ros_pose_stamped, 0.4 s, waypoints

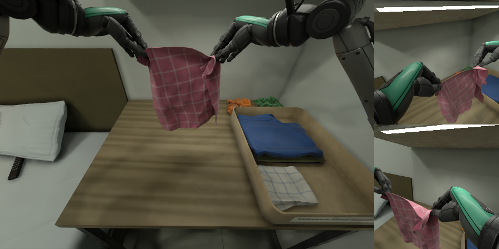R 569 -79 1174, 25 63 -73, 93 7 37, 0, tips 15 39 125, 22 48 125, 6 49 126, -13 47 122, -27 49 110. L 560 111 1184, 20 -58 -79, -91 20 -37, 0, tips 13 -43 124, 22 -48 125, 5 -48 126, -13 -47 122, -27 -49 109. Base. Head 0 32. Camera 154 0 1285, 76 0 -65, 0 -100 0
right_pose: {position: {x: 0.5692, y: -0.0793, z: 1.1740}, orientation: {x: -0.587, y: -0.722, z: -0.348, w: 0.113}}
right_gripper: {position: 0.0000}
right_thumb: {thumb_x: 0.0145, thumb_y: 0.0395, thumb_z: 0.1251}
right_index: {index_x: 0.0218, index_y: 0.0483, index_z: 0.1250}
right_middle: {middle_x: 0.0057, middle_y: 0.0486, middle_z: 0.1265}
right_ring: {ring_x: -0.0129, ring_y: 0.0470, ring_z: 0.1221}
right_little: {little_x: -0.0273, little_y: 0.0495, little_z: 0.1096}
left_pose: {position: {x: 0.5605, y: 0.1111, z: 1.1839}, orientation: {x: 0.552, y: -0.767, z: 0.311, w: 0.096}}
left_gripper: {position: 0.0000}
left_thumb: {thumb_x: 0.0133, thumb_y: -0.0433, thumb_z: 0.1241}
left_index: {index_x: 0.0218, index_y: -0.0477, index_z: 0.1248}
left_middle: {middle_x: 0.0049, middle_y: -0.0484, middle_z: 0.1263}
left_ring: {ring_x: -0.0128, ring_y: -0.0473, ring_z: 0.1216}
left_little: {little_x: -0.0274, little_y: -0.0494, little_z: 0.1094}
base: {forward: 0.0000, left: 0.0000, turn_left: 0.000}
head: {pan: 0.000, tilt: 0.561}

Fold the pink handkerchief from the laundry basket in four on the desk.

right_pose: {position: {x: 0.5692, y: -0.0794, z: 1.1741}, orientation: {x: -0.588, y: -0.722, z: -0.347, w: 0.112}}
right_gripper: {position: 0.0002}
right_thumb: {thumb_x: 0.0206, thumb_y: 0.0790, thumb_z: 0.1034}
right_index: {index_x: 0.0180, index_y: 0.0267, index_z: 0.1142}
right_middle: {middle_x: 0.0049, middle_y: 0.0369, middle_z: 0.1190}
right_ring: {ring_x: -0.0129, ring_y: 0.0474, ring_z: 0.1220}
right_little: {little_x: -0.0274, little_y: 0.0494, little_z: 0.1096}
left_pose: {position: {x: 0.5604, y: 0.1111, z: 1.1837}, orientation: {x: 0.552, y: -0.768, z: 0.311, w: 0.096}}
left_thumb: {thumb_x: 0.0203, thumb_y: -0.0801, thumb_z: 0.1025}
left_index: {index_x: 0.0179, index_y: -0.0267, index_z: 0.1141}
left_middle: {middle_x: 0.0052, middle_y: -0.0358, middle_z: 0.1187}
left_ring: {ring_x: -0.0128, ring_y: -0.0472, ring_z: 0.1216}
left_little: {little_x: -0.0274, little_y: -0.0499, little_z: 0.1094}
base: {forward: 0.0000, left: 0.0001, turn_left: 0.000}
